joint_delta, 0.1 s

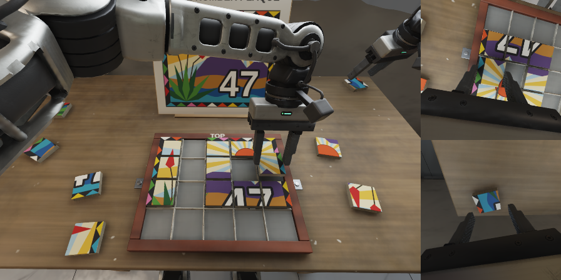R joints 90 41 -103 26 -68 70 -32, 621 -478 50, 29 9 -95, -25 97 1, 66. L joints 96 -13 -105 69 -54 84 73, 320 -132 53, -41 2 -91, 4 100 1, 51. Torso joints 383. Base. Head -1 53. Camera 115 -1 388, 61 -1 -80, -2 -100 0

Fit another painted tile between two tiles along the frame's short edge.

R496492503480503500488500 L499500501503498491506495 B500500500
